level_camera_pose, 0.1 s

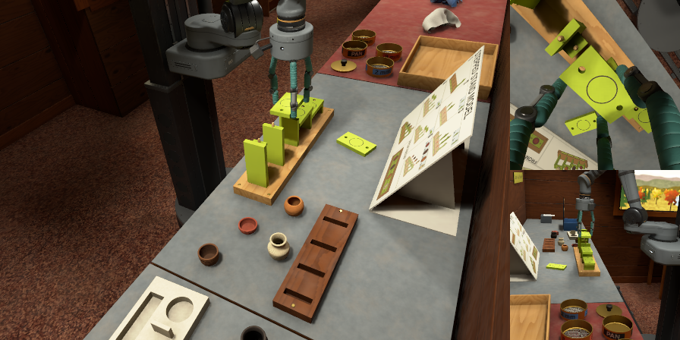R 63 514 863, 0 100 0, -88 1 48, 78. Base. Camera 684, -4 65 76, 100 7 0
R516628466500600500412501548078 B500500500

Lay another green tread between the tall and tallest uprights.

R513633463500600500412501547072
